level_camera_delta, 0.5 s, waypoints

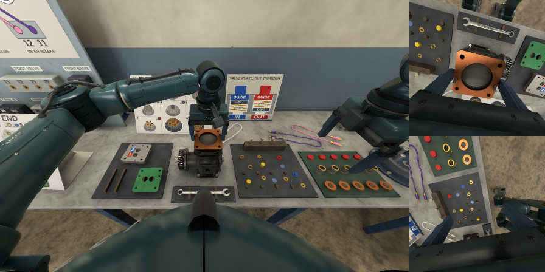R 348 277 223, 0 100 0, 1 0 -100, 110. L 13 345 333, 0 100 0, -100 0 -1, 96. Base. Head 0 46. Camera 1324, 0 72 70, 100 0 0

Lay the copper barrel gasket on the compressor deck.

R500500500500500500500 L500507500500500500514 E499499
